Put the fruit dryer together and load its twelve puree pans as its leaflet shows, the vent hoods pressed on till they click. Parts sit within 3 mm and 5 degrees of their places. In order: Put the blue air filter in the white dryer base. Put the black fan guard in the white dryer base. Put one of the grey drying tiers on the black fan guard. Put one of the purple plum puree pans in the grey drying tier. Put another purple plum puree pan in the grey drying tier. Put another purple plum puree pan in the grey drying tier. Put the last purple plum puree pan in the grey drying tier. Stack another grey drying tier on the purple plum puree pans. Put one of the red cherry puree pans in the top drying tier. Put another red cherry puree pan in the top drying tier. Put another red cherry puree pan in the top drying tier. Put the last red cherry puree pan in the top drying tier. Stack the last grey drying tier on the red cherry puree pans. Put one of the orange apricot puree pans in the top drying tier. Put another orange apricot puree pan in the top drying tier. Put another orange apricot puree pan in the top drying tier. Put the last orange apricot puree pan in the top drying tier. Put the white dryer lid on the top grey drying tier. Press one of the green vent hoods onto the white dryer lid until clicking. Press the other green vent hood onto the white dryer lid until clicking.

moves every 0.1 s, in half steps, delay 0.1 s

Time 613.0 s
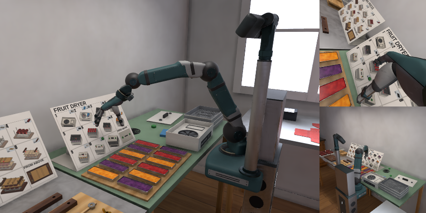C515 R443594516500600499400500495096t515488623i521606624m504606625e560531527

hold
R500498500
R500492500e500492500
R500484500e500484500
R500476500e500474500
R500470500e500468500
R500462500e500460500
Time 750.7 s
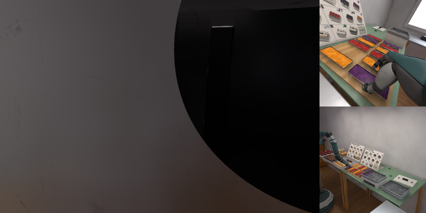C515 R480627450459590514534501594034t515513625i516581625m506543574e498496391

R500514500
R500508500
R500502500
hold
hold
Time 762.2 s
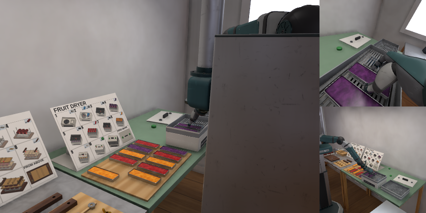C515 R547610565460590516535499594034t515512625i515581625m506543573e569495474

R500442500
R500454500498500500500
R500466500
R500480500
hold
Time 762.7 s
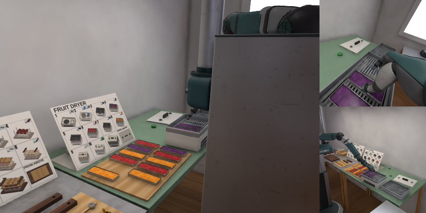C515 R547597565460590516536499593034t515512625i515581625m506543574e569483473

hold
hold
hold
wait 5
B496500504
B483500513
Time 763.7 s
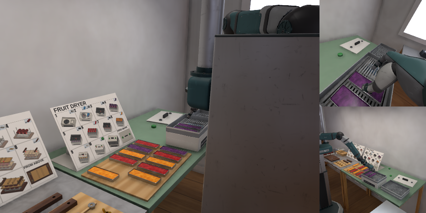C515 R547596565460590516535500593034t515512625i515581625m506543574e569482473

B468499526
R493496493 B457499535
B456499536
B466499527
B482500516
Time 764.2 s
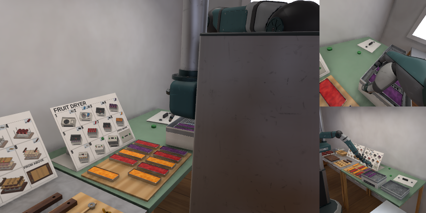C515 R517595548459590512526499596034t515512625i515581625m506543574e551482461

R507502507
hold
hold
hold
hold
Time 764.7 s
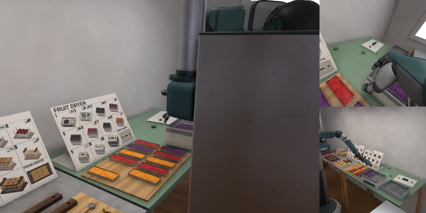C515 R513596546458590511525500597034t515512625i515581625m506543574e546482457

hold
hold
hold
hold
R505504490502502502500
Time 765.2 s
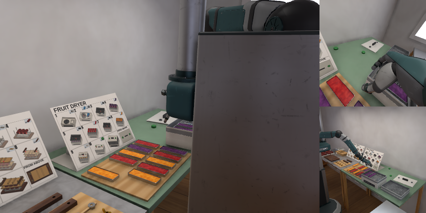C515 R513595546458590511525500597034t515512625i515581625m506543574e546482457

R510510481502504504500
R518518463503510508500
R523524448505512513500
R529534432504516516500
R531544425506518519500
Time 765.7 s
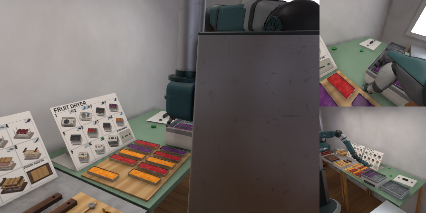C515 R517599538453587517531499595034t515512625i515581625m506543574e547480457

R529558432506516519500
R521566448505512515500
R511566469
R505556486500502504500
R503540494500502502500
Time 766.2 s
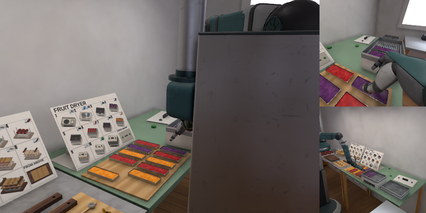C515 R522614525446580525542500591034t515512625i515581625m506543574e548489458

R502526496
R502514500
hold
hold
hold
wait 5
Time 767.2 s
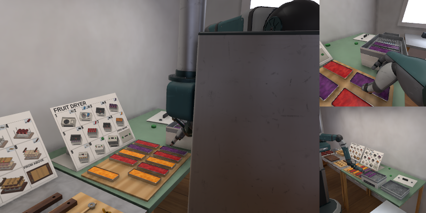C515 R523619525445580525542500591034t515512625i515581625m506543574e548495458

R500510498
R500522498
R500536500
R500540500
R500538500
R502532498
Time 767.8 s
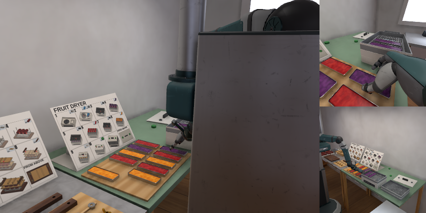C515 R522625525445580525542500591034t515512625i515581625m506543574e548501457

R502524500
R502516500
hold
hold
hold
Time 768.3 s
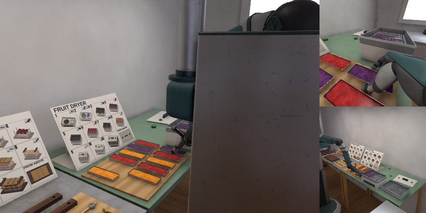C515 R522631524445580525542500591034t515512625i515581625m506543574e549507457

hold
Rt500505500i500495500
R500500500
Ri500495500
Rt500500499i500495500
Rt500499500i500494500
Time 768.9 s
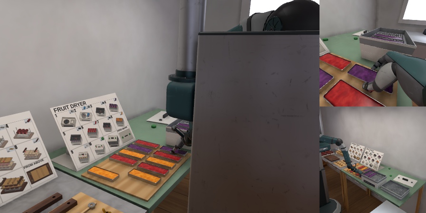C515 R522631524445580525542500591028t515516625i515576626m506543574e549507457

Rt500503499i500496499
Rt501512499i501492499m500500498
Rt501519497i502487497m500500497
Rt501519497i502485497m500500497
Rt501518497i502482496m500500497
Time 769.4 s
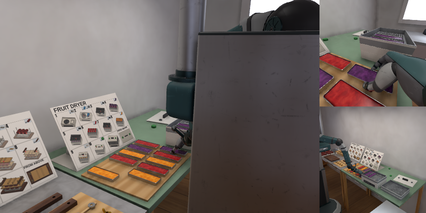C515 R523631525445580525542500591025t515518624i515574625m506543571e549507457

Rm500500497
Rm500500497
Rm500500497
R500498500
R500488500m500500497
R500476500
R500456502
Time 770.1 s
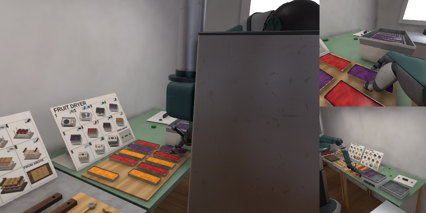C515 R522629525445580525542500591025t515518624i515573625m506543565e548506457

R497436506500498498500m500501498
R490416517
R484406525498496498500
R479406530498496498500
R479412532498496498500
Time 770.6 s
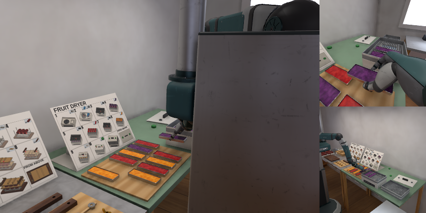C515 R521613528446580525541500591026t515518624i515573625m506544563e548490458

R481428528498496498500
R484442523498496498500
R489458515
R493472509
R497486506
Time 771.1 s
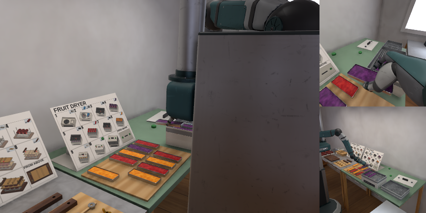C515 R517596534447582522538500592026t515518624i515573625m506544563e547476456

hold
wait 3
Rt503518497m500501500
hold
hold
hold
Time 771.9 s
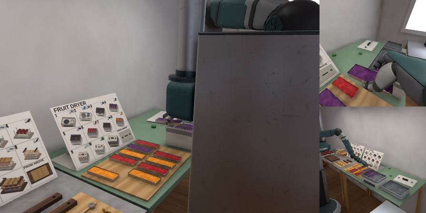C515 R516594535446582522538500592026t515518624i515573625m506545563e547475456

B503500499
B514500497
B529500494
B544499489
R505502507498500500500 B554499485
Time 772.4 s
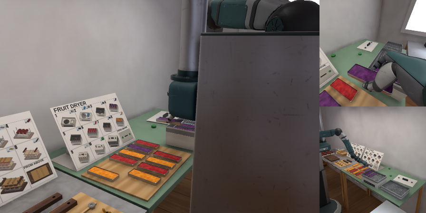C515 R519594538447582522538500592026t516518625i515573625m506545563e550475460

B561499485
Rt500518496 B563499486
B560499486
B553499488
B542499491
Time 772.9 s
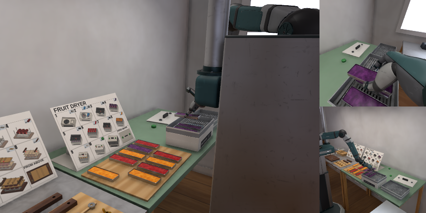C515 R546594565448582524542501591026t515518624i515574625m506545563e572475484

B529499494
hold
hold
hold
hold
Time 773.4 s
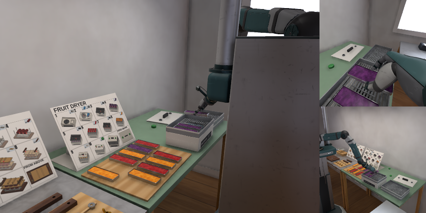C515 R557594575448582525544501590026t515518624i515574625m506545563e582475494

hold
hold
hold
hold
hold
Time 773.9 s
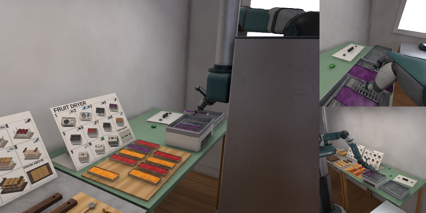C515 R557594575448582525544501590026t515518624i515573625m506545563e582475494

hold
R500504504 B500500500
R495510510
R493518515498498498500
R492522519
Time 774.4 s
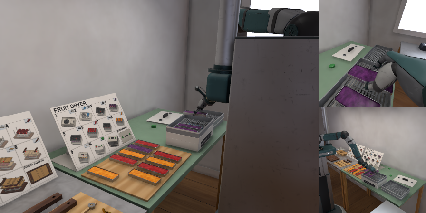C515 R556595576448582525544501590026t515518624i515573625m506545563e582477494

R494518518498498498500t502518497
R497512510
R500504504500498498500
hold
R500500500
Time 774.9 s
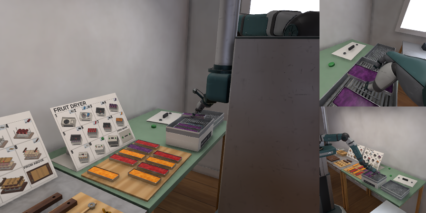C515 R555599579449583523542501591026t515518624i515573625m506545563e581482495

hold
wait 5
R502506500
R502516500
R502528500
R500534500
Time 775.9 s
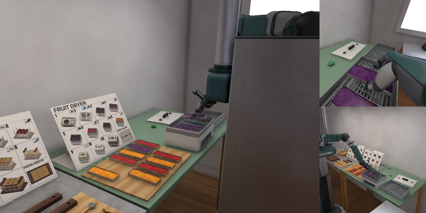C515 R555601579449583523542501591026t515518624i515573625m506545563e581484495

R500536498
R500530500
R502524500
R502522498
R502516498
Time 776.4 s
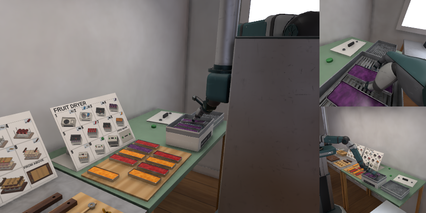C515 R555609579449583523542501591026t515518624i515573625m506545563e581492495

R500510500
hold
hold
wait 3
R502500498t501509499i501491499
Rt500501500i500499500
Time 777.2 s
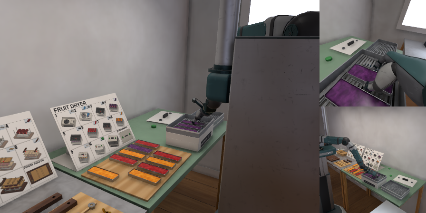C515 R555612579449583523542501591026t515518624i515573625m506545563e581494495

Rt500498500i500502500
R500500500t500496500i500504500
Rt500494500i500506500m500499503
Rm500499507
Rt500498500m500498507
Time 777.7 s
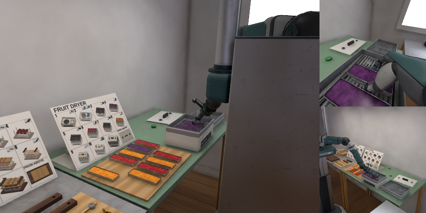C515 R555612579449583523542501591034t515513625i515579626m506544565e581494495

Rm500500506
R500494500m500500505
R500484500t500500499
R500466500t500501500
R500448500
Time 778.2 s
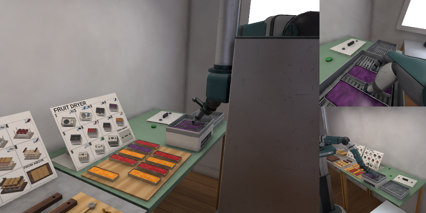C515 R555610579449583523542501591035t515512624i515581626m506544574e581493495

R500430500
R500418498
R500420498
R500430500
R498448500
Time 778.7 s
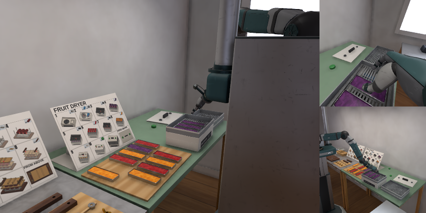C515 R555592579449583523542500591034t515513625i515581626m506544574e581477494

R498464500
R498480500
hold
hold
hold
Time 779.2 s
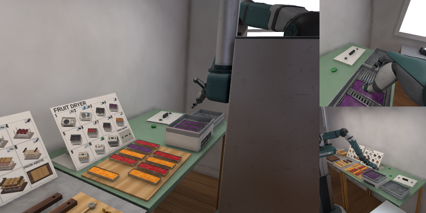C515 R555585579449583523542501591034t515513625i515581626m506544574e582469492

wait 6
B497500500
B489500502
B477500504
B465500505
R497496494500500500500 B454500507
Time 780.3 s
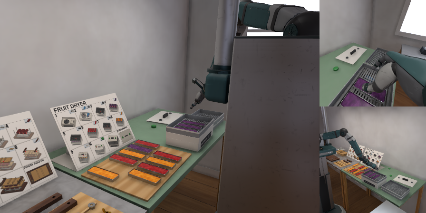C515 R551585576449583522542501591034t515513625i515581626m506544574e578469489

B445500509
B438499510
B433499511
B430499511
B431499510
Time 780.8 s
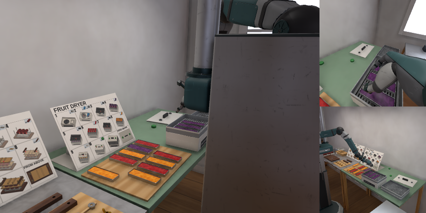C515 R528585552448583521539501592034t515513625i515581626m506544574e558469467

B433500510
R502500502 B438500509
B445500509
B454500509
B465500506
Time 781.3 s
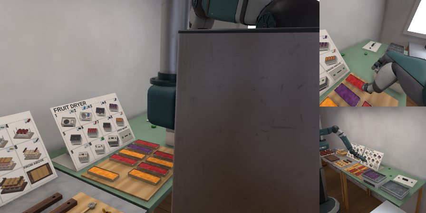C515 R504585527448583519536501593034t515513625i515581626m506544574e535469440

B477500504
B490500502
hold
hold
hold
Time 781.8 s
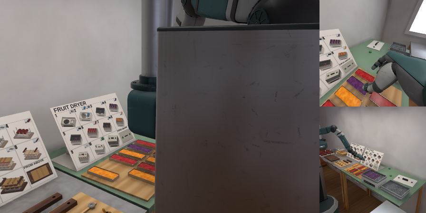C515 R494585515448583518534501594034t515513625i515581626m506544574e528469431

hold
hold
R502506500e500506500
R502520500e500520500
R500536500e500536500
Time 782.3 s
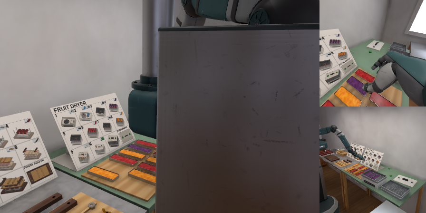C515 R494585516448583518534501594034t515513625i515581626m506544574e528470431

R500548500e500548502
R500554500e500552502
R502550500e500550502
R500544500e500544500
R500540500e500540500
